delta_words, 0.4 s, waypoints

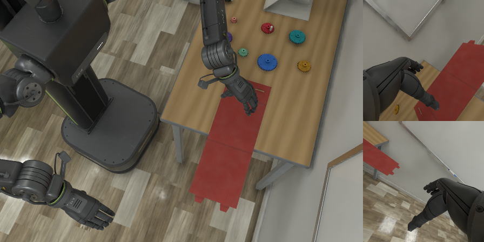R -242 881 95, 0 100 0, 87 0 -49, 81, tips 13 -10 103, 18 89 104, 3 89 105, -11 90 102, -24 88 86. L 153 956 413, 0 100 -2, -81 1 59, 81, tips 13 10 103, 18 -89 104, 3 -90 105, -11 -90 102, -24 -88 86. Base. Camera 1160, -2 94 35, 100 2 0

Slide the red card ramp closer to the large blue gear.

R right 0 tipaway 0 L right 42 down 135 away 45 tipnear 1 cw 7 B500500500
